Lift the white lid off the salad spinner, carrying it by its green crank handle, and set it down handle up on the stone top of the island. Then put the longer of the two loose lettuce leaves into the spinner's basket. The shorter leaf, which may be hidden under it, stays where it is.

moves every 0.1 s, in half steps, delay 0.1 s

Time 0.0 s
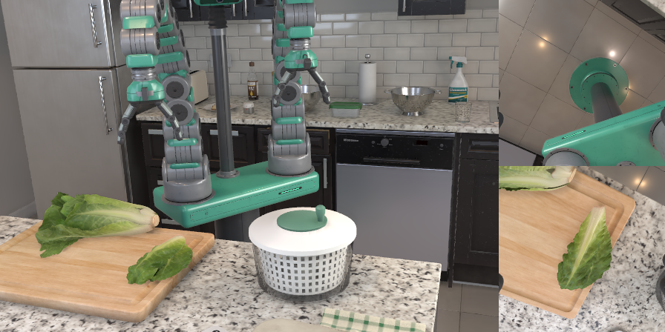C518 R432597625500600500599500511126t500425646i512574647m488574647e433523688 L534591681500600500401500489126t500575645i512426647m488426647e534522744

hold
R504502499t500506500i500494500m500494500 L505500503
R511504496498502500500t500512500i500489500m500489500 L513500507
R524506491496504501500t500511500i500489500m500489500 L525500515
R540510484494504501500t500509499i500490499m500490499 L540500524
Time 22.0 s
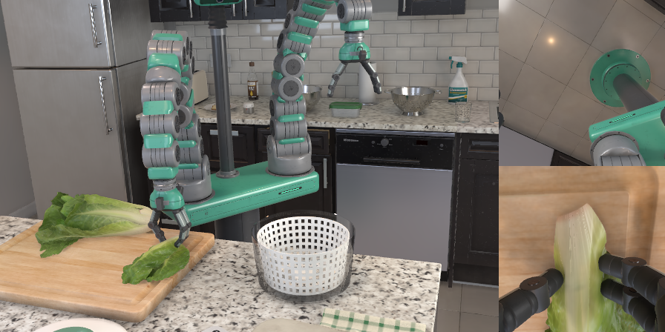C518 R438669624502600497594497466027t500477645i512520646m488521646e441551667 L577591707500600500401500489126t500575645i512426647m488426647e559521767

hold
hold
Rt500503500i500496500m500498500
Rt500501500i500497500m500499500
Ri500498500
Rt500501500
Rt500500501i500499500m500500501
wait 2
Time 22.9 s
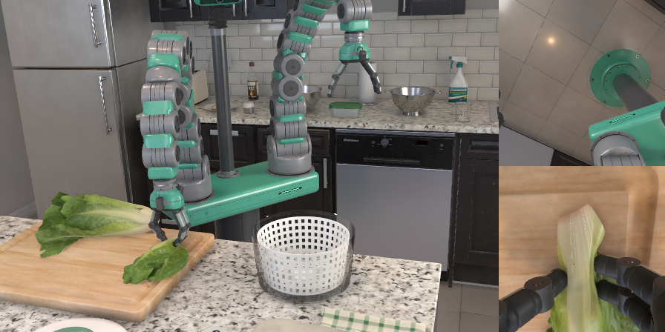C518 R438669624502600497594497466021t500480645i512517646m488518646e441551667 L577591707500600500401500489126t500575645i512426647m488426647e559521767

R500500498500502500500
R500500498500504500500t500504498i500496499m500497499
R500500500500504500500t500508497i500494498m500494498
R500500500500504500500t500510497i500492498m500493498
R500500500500504500500
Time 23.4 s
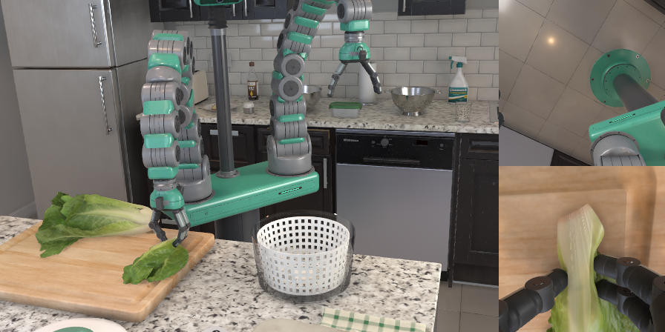C518 R438669623501600497593497464019t500481645i512516646m488517646e442551667 L577591707500600500401500489126t500575645i512426647m488426647e559521767

R500500500500504500500m500494498
R500500500500504500500i500493498m500494498
R500500500500504500500t500507498
R500500500500504500500
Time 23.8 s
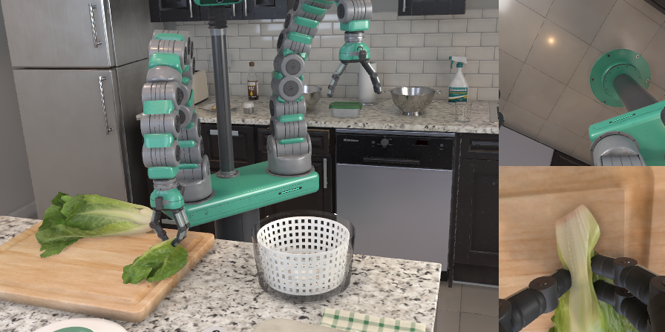C518 R438669623501600497592498461013t500484644i512514646m488515645e442551667 L577591707500600500401500489126t500575645i512426647m488426647e559521767

R500500500500504500500i500494498m500495499
R500500500500504500500i500494498
R500500500500504500500t500506498i500494498m500494499
Ri500494498
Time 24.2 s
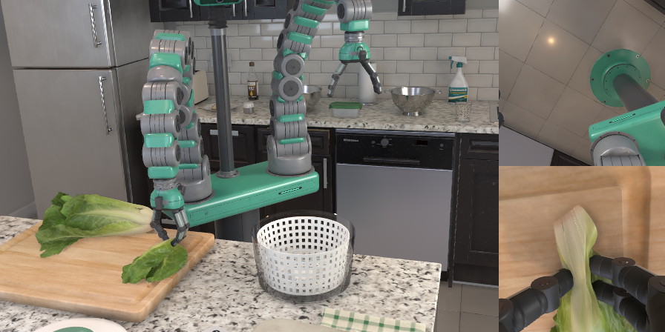C518 R438669623501600497591498458011t500486644i512513646m488514646e443551667 L577591707500600500401500489126t500575645i512426647m488426647e559521767

hold
Rt500506498i500494498
hold
R500498500t500506498m500495498
R500494500t500506498i500494498
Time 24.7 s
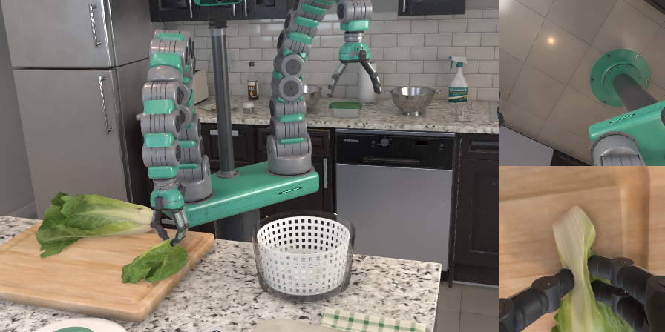C518 R438669623501600497590498457008t500487644i512511646m488512646e443551667 L577591707500600500401500489126t500575645i512426647m488426647e559521767

R500490500
R500486500500502500500
R498478498t500506498
R498474498500502500500m500496499
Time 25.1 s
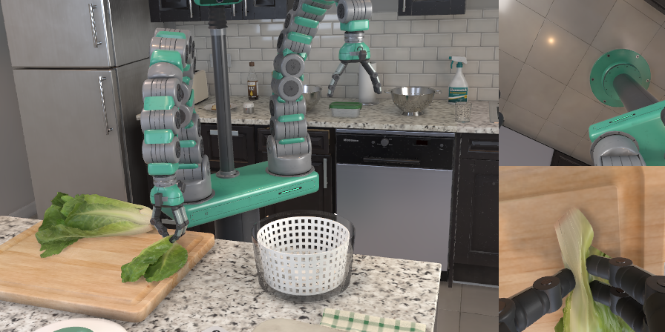C518 R438666623501600496590498456006t500488644i512510645m488511645e443550668 L577591707500600500401500489126t500575645i512426647m488426647e559521767

R498478498
R499484496i500495499
Rt500506498m500496499
Ri500495499
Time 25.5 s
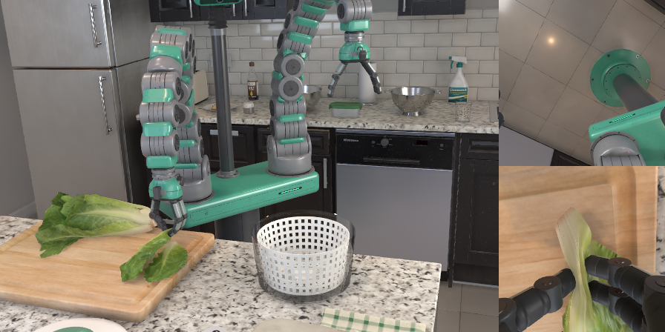C518 R438662623501600496590498456005t500488644i512509645m488510645e443548670 L577591707500600500401500489126t500575645i512426647m488426647e559521767

Ri500495498
Rt500506498i500494498m500496499
R500498500
Rt500507497
R500494498500502500500m500496499
R498486498
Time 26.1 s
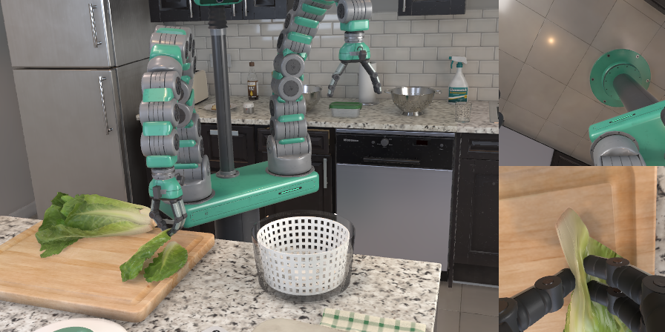C518 R438661623501600496590498456003t500488644i512508646m488509645e443547670 L577591707500600500401500489126t500575645i512426647m488426647e559521767

R499470496e506486509
R497452493500502500500e507480514
R498438491500504498500e503474517
R496430491500504498500e500470518
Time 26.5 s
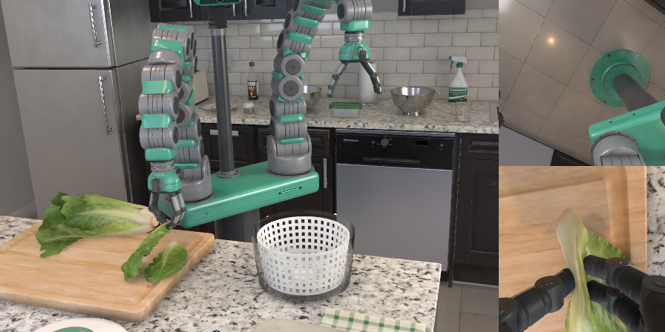C518 R438655621501600496589498455003t500489644i512508645m488509645e444544672 L577591707500600500401500489126t500575645i512426647m488426647e559521767

R498432491502504500500e501472516
R498440491e500476512
R497458495500502500500
R497474495500502500500
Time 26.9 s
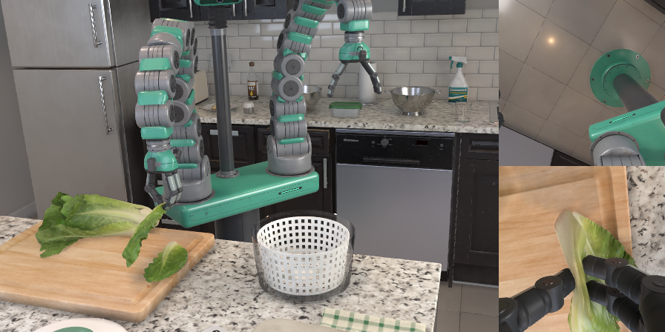C518 R437640620501600497588498452002t500489644i512507645m488509645e444539676 L577591707500600500401500489126t500575645i512426647m488426647e559521767

R500486498
hold
hold
hold
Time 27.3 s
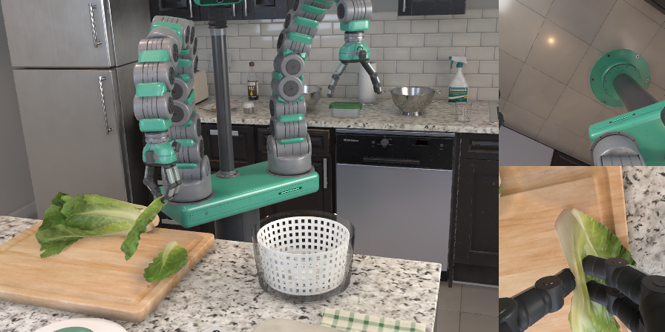C518 R437637619501600497587498451002t500489644i512508645m488508645e444537677 L577591707500600500401500489126t500575645i512426647m488426647e559521767

hold
hold
hold
hold
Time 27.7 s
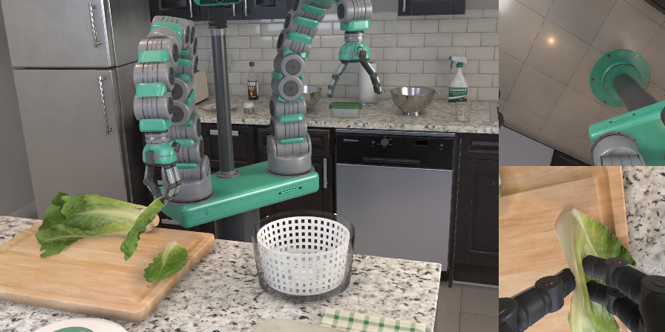C518 R437637619501600497587498451002t500489644i512508645m488508645e444537677 L577591707500600500401500489126t500575645i512426647m488426647e559521767

hold
hold
hold
hold
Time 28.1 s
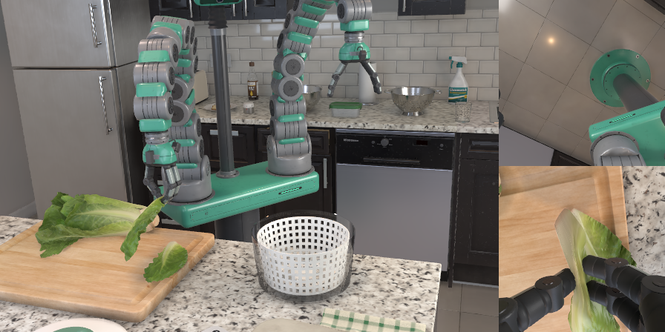C518 R437637619501600497587498451002t500489644i512508645m488508645e444537677 L577591707500600500401500489126t500575645i512426647m488426647e559521767

hold
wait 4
R504494499500498500500
R511488498500494500500
R523478496500488500500
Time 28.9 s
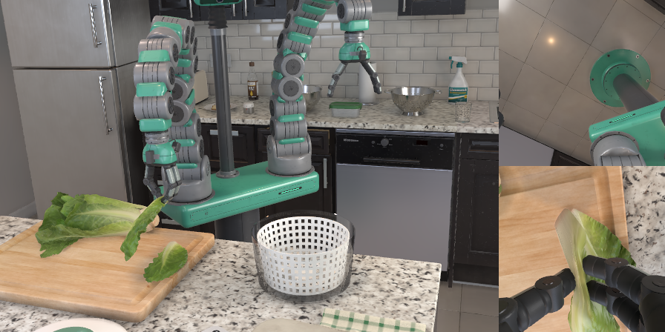C518 R437636619501600497588498452002t500489644i512508645m488508645e444537677 L577591707500600500401500489126t500575645i512426647m488426647e559521767

R536468495500484502500
R549454491500478502500
R559444489502472500500
R566442487500468500500
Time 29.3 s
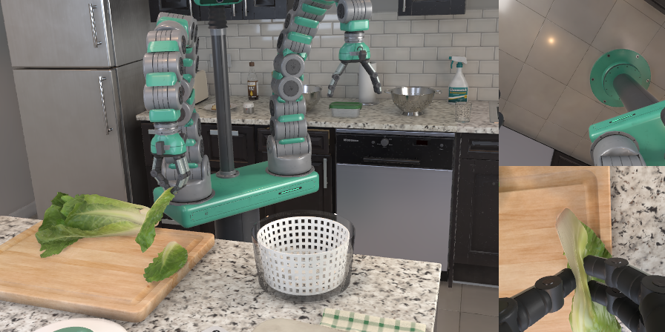C518 R445629618500600497593499463002t500489644i512508645m488508645e448535678 L577591707500600500401500489126t500575645i512426647m488426647e559521767

R571448490502466500500
R574454488500464502500
R571466490500464500500
R572476488500464500500
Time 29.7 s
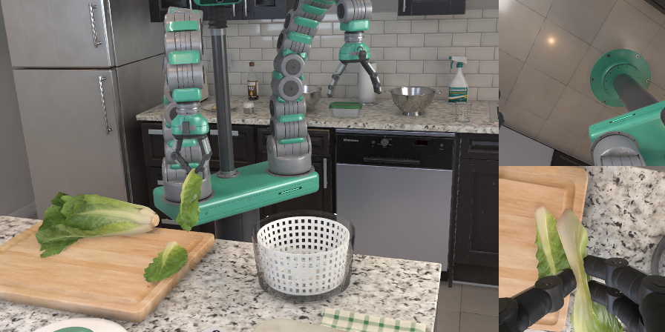C518 R460617615500600497599500488002t500489644i512507645m488508645e456532678 L577591707500600500401500489126t500575645i512426647m488426647e559521767

R572486488502464500500
R572496488502466500500
R572498488498466498500
R572502488498464498500
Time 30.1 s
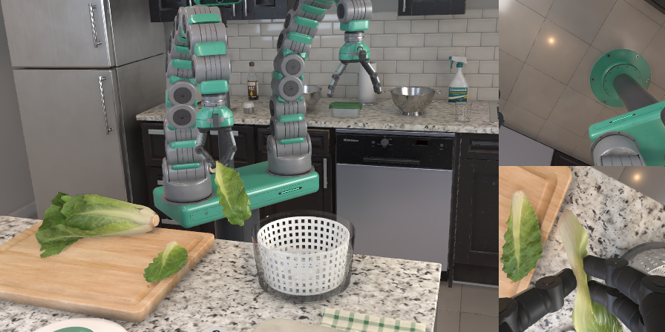C518 R476614613500600498599501515002t500489644i512507645m488508645e463532675 L577591707500600500401500489126t500575645i512426647m488426647e559521767

R572506488500464500500
R573512484502466500500
R571518482506470501500
R560538475511478504500
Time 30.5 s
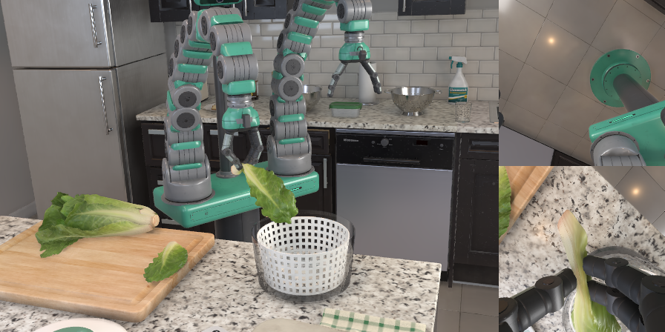C518 R492615610500600498591501541002t500489644i512507645m488508645e471535670 L577591707500600500401500489126t500575645i512426647m488426647e559521767

R547560469516488509500
R535568466518496510500
R527570465518498510500
R525566468515500509500
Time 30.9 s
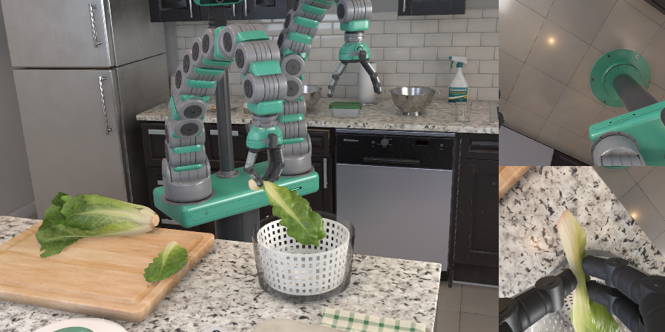C518 R503626604494599510586500551002t500489644i512507645m488508645e482548653 L577591707500600500401500489126t500575645i512426647m488426647e559521767

R524560470509500506500
R524552472504500501500
R524548474498500498500
R521542476495500497500
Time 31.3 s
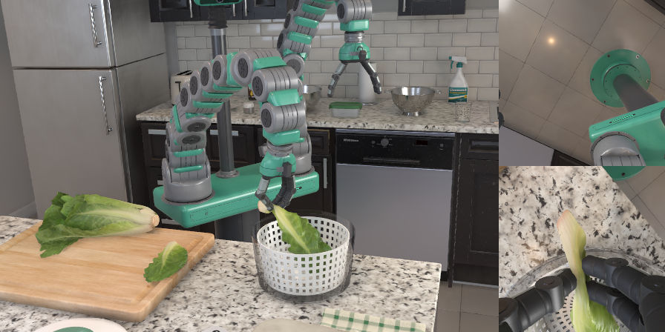C518 R509639597489598518586500551002t500489644i512507645m488508645e488562639 L577591707500600500401500489126t500575645i512426647m488426647e559521767

R521540478493500496500
R521540478491500494500
R521540478491500494500
R521538478493500495500
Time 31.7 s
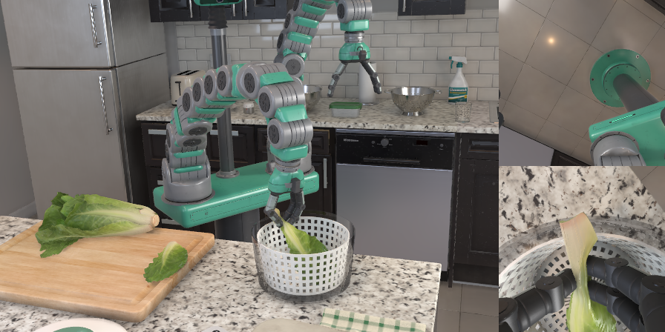C518 R513648592492599514586500551002t500489644i512507645m488509645e490567637 L577591707500600500401500489126t500575645i512426647m488426647e559521767

R523538478491500494500
R518532483i500496499
R513522488495500497500m500495498
hold
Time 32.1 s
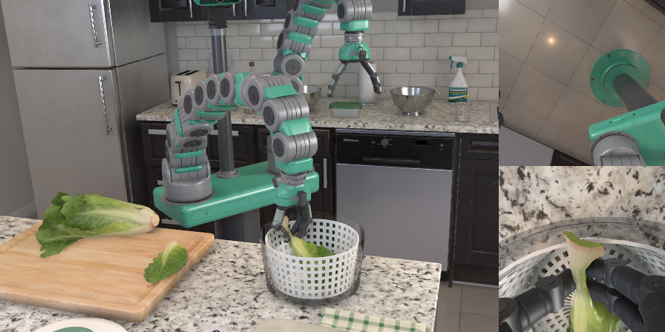C518 R517655587494599509586500551001t500489644i512506644m488509646e492572635 L577591707500600500401500489126t500575645i512426647m488426647e559521767

R505506497
hold
hold
R502504500
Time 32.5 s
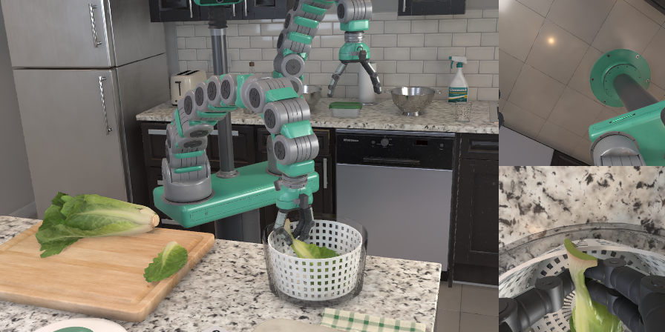C518 R518657586495600508586500551001t500489644i512505643m488509646e492572634 L577591707500600500401500489126t500575645i512426647m488426647e559521767

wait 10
R502502500500500500500
R502498500504500503500
R502490498507500504500
R503484496511498506500
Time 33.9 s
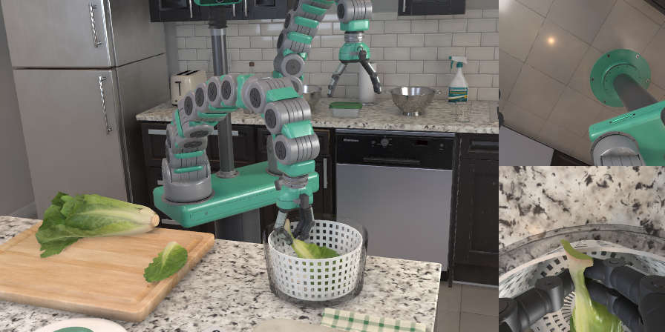C518 R518656586494599509586500551001t500489644i512505643m488509646e493573634 L577591707500600500401500489126t500575645i512426647m488426647e559521767

R503482496511498506500
R502486500509500506500e520520484
R497490504507500505500e525510495
R497500504505500503500e519510498
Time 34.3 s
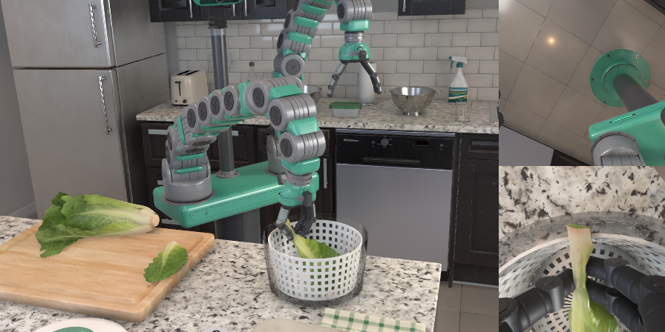C518 R519652586490598516586500551001t500489644i512507645m488508645e495578629 L577591707500600500401500489126t500575645i512426647m488426647e559521767

hold
hold
R500500502
L500500500
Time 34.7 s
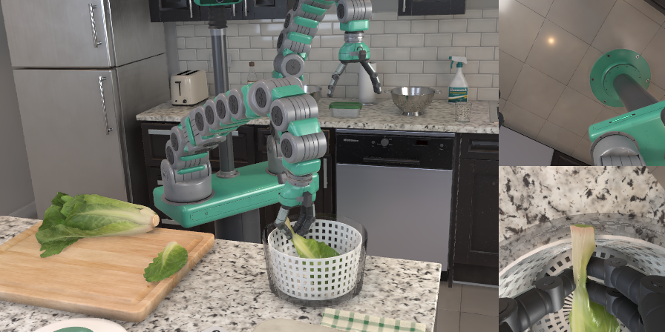C518 R518653586489598518586500551001t500489644i512507645m488508645e497579628 L577591707500600500401500489126t500575645i512426647m488426647e559521767

hold
R500498500 L500500500
R502496500498500500500
R502492498496500497500
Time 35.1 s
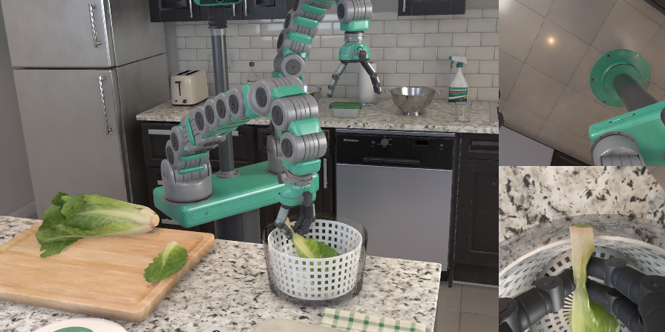C518 R518652586489598518586500551001t500489644i512507645m488508645e497579629 L577591707500600500401500489126t500575645i512426647m488426647e559521767

R505488495495500497500
R508484489491500494500
R511490484491500494500
R514498482495500497500
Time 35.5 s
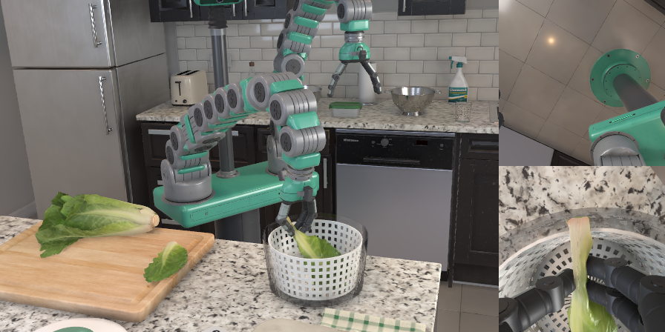C518 R520650585492599513586500551001t500490644i512507645m488508645e496576630 L577591707500600500401500489126t500575645i512426647m488426647e559521767

R513510484
R511520488
R506522491
R503520496
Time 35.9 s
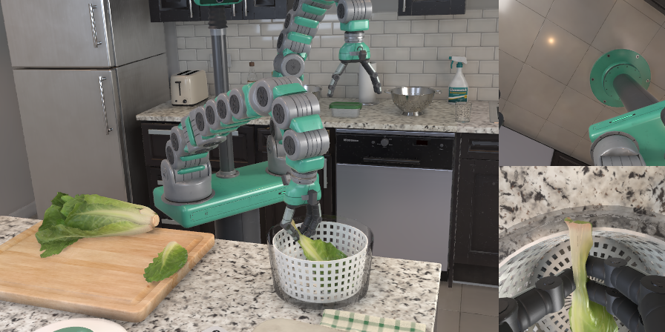C518 R522652582493599512586500551001t500490644i512507645m488508645e497579629 L577591707500600500401500489126t500575645i512426647m488426647e559521767

R500512498
hold
R500502500
hold
Lt500498500i500502500m500502500
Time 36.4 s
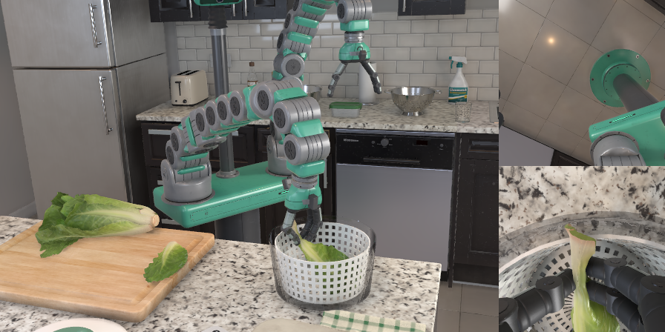C518 R522654581493599512586500551001t500490644i512506645m488508645e498580628 L577591707500600500401500489126t500575645i512426647m488426647e559521767

L499502494t500493500i500507500m500507500
L501504486497498504500t500488500i500512500m500512500
L502510472495494507500t500489500i500511500m500511500
L502516458494492509500t500491500i500511500m500511500
L504522440491488513500t500493500i500511500m500511500
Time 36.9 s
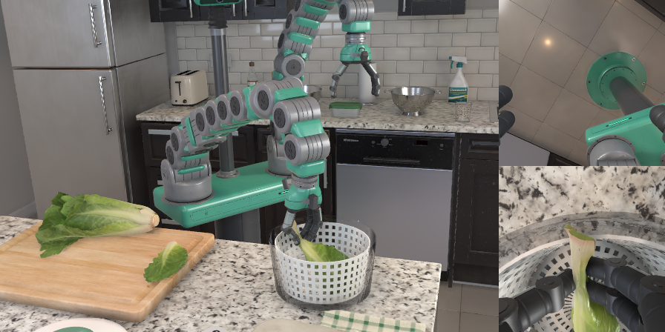C518 R522654581493599511586500551001t500490644i512506645m488508645e498580628 L577592704497600498401497487109t500564646i512437647m488437647e561522765

R500502500 L503526423489484516500t500495500i500511500m500511500
L504532411486482518500t500495500i500511500m500511500
L505534405484482519500t500494500i500511500m500511500
L505536405484482519500t500492500i500511500m500511500
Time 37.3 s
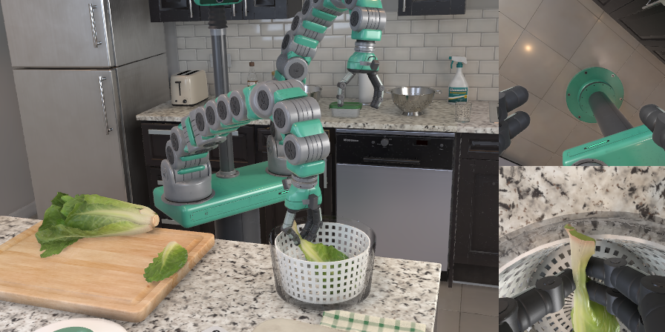C518 R522654581493599511586500551001t500490644i512506645m488508645e498580628 L578598687487599490404485477089t500556646i512450647m488450647e568526754

L504538401484480519500t500491500i500512500m500512500
L504536401484480521500t500491500i500512500m500512500
L504536401484480521500t500491500i500512500m500512500
L506536401484480519500t500491500i500512500m500512500
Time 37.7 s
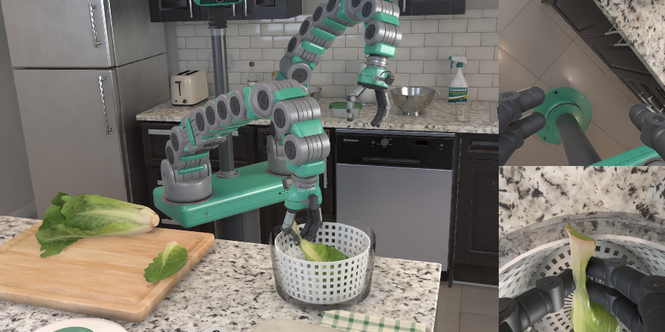C518 R522654581493599511586500551001t500490644i512506645m488508645e498580628 L578605666474594478412467466066t500547646i512464647m488464647e576535741

L503536403484480519500t500491500i500506500m500506500
L504538401482480519500t500489500i500506500m500506500
L504538401482480521500t500488500e529560455
L503536403484480521500t500493499i500502499m500502499e526564452
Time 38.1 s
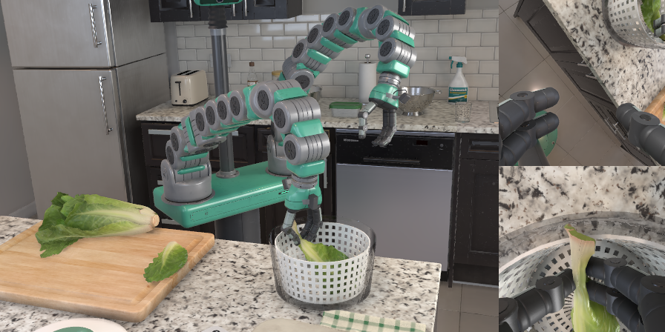C518 R522654581493599511586500551001t500490644i512506645m488508645e498580628 L579613644464586464423451459045t500536646i512474647m488474647e583545729

L503538403484480519500t500489496i500510497m500510497
L501538402484480519500t500496500i500501500m500501500
L504538401484478519500t500493499i500504499m500504499
R500502500 L504538401484478521500t500502501i500497501m500497501
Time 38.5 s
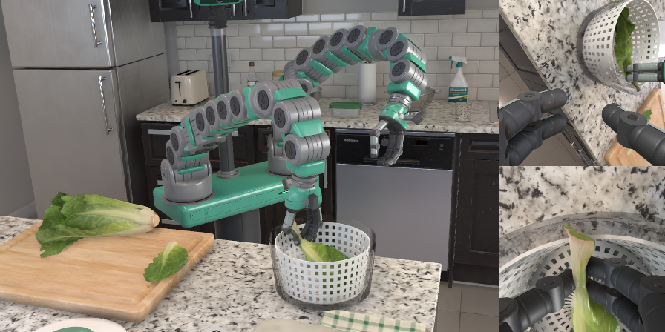C518 R522654581493599511586500551001t500490644i512506645m488508645e498580628 L579621622458575449438435455026t500524644i512481645m488481645e587559716

L502538400482480521500t500500501
L504540401482480519500i500497501m500497501
L504538401484478519500
L499538404486478520500
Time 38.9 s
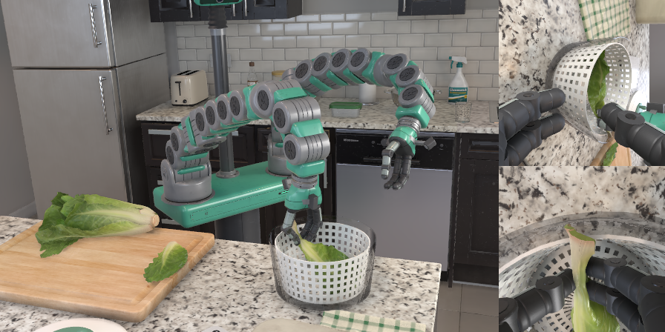C518 R522654581493599511586500551001t500490644i512506645m488508645e498580628 L580628600456562435456422455029t500524645i512478646m488478646e586575702

L500536406486480518500
L493536411487484516500
L486536416487486512500
L481538423492490509500
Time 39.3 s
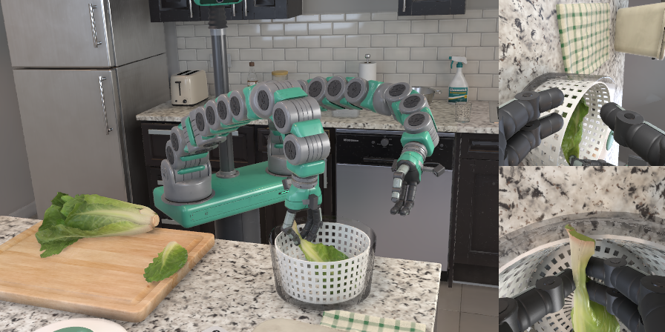C518 R522654581493599511586500551001t500490644i512506645m488508645e498580628 L580636579457550425473413458029t500524646i512477647m488477647e581593688

L478532428493492507500
L472530435
L471532441498496502500e476556454
L470526445e478554457
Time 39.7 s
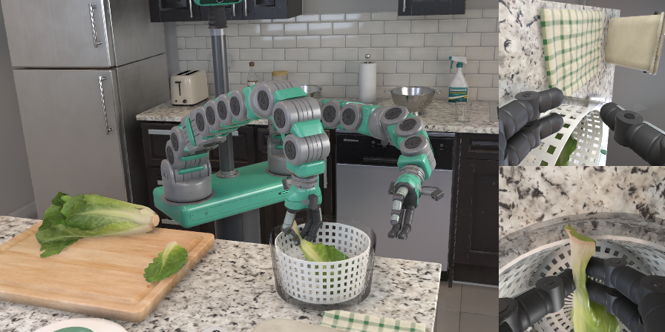C518 R522654581493599511586500551001t500490644i512506645m488508645e498580628 L575643563458545421479410460029t500524646i512477647m488477647e575607675

L468530447
L469526449
L469526451
L477522461
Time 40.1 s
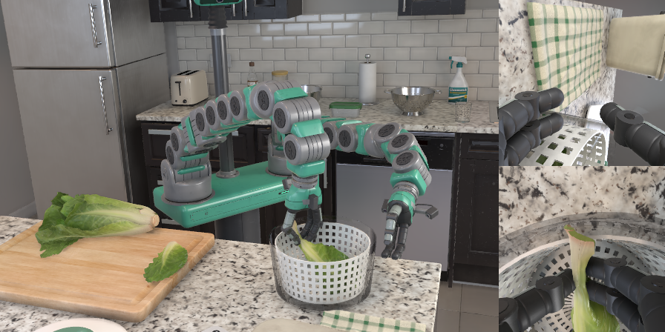C518 R522654581493599511586500551001t500490644i512506645m488508645e498580628 L568649552459544420480410460029t500524646i512477647m488477647e572618666

L485516473
L493506486
hold
L500502498
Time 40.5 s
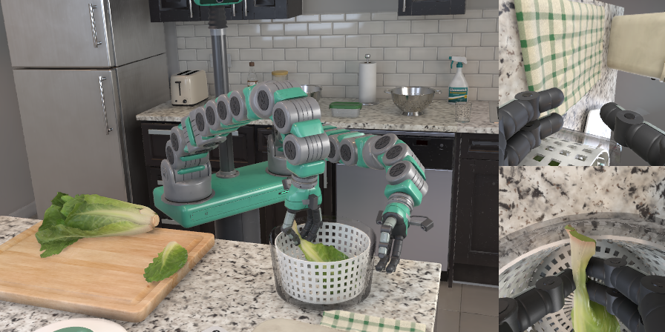C518 R522654581493599511586500551001t500490644i512506645m488508645e498580628 L564653545459544420480410461029t500524646i512477647m488477647e573625661

hold
hold
R500498500 L498500502
R500492500498500500500 L495500503
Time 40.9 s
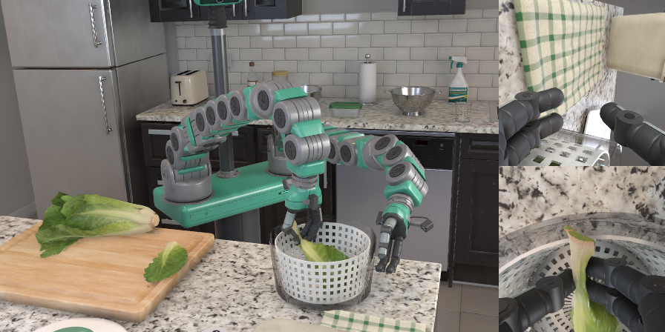C518 R522654581493599511586500551001t500490644i512506645m488508645e498580628 L564653545459544420480410461029t500524646i512477647m488477647e573626661

R500484500 L491500504e487496504
R500478500 L493500505
R498480500 L491500504
R496484501 L489500506
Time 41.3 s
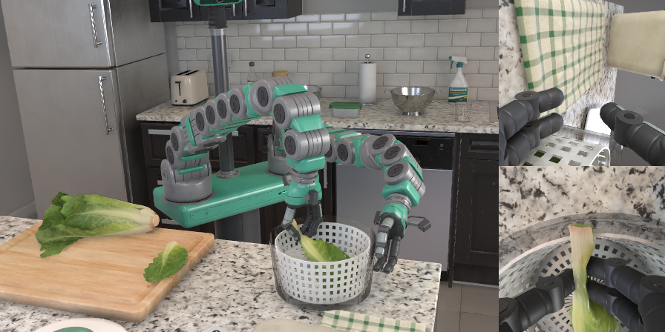C518 R523651581493599511586500551001t500490644i512507645m488508645e498579629 L563653546459544420480410461029t500524646i512477647m488477647e571624662

R496490501t500506498 L491498506
R494496501 L487496505
R492500500 L484498507
R490500500t500506498 L482500511
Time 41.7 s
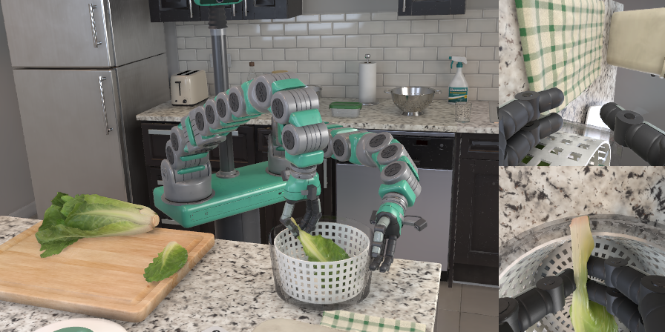C518 R522649581493599511586500551001t500490644i512507645m488508645e497578629 L560653547459544420480410461030t500524646i512477647m488476647e568621663

R490500500i500495498 L479502512e478482510
R488500500 L475500513m500501500
R490500500i500495498m500495498 L475500511
R490498500 L475500511
